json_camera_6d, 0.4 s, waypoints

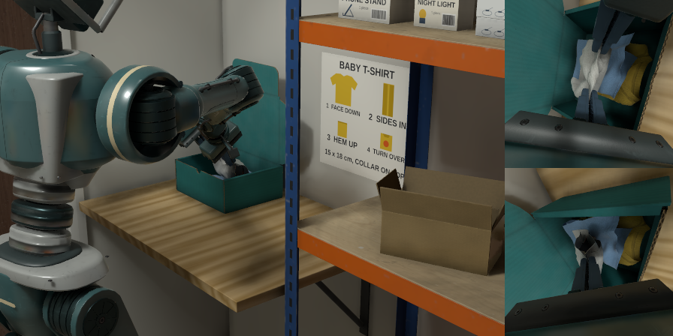R -62 -22 2099, 23 52 82, -66 70 -26, 3. L -113 -44 2167, 59 71 39, -66 70 -27, 4. Base. Camera 754, -1 -95 -31
{"right": {"position": [-0.062, -0.022, 2.099], "rotation": [0.713, 0.484, -0.507, -0.661, 0.705, -0.257], "gripper": 0.003}, "left": {"position": [-0.113, -0.044, 2.167], "rotation": [0.461, 0.102, -0.882, -0.663, 0.700, -0.266], "gripper": 0.004}, "base": [0.000, 0.000, 0.000]}

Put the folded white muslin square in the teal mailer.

{"right": {"position": [-0.071, -0.008, 2.096], "rotation": [0.681, 0.514, -0.521, -0.715, 0.618, -0.327], "gripper": 0.001}, "left": {"position": [-0.120, -0.031, 2.164], "rotation": [0.481, 0.085, -0.872, -0.719, 0.607, -0.338], "gripper": 0.003}, "base": [0.000, 0.000, 0.000]}
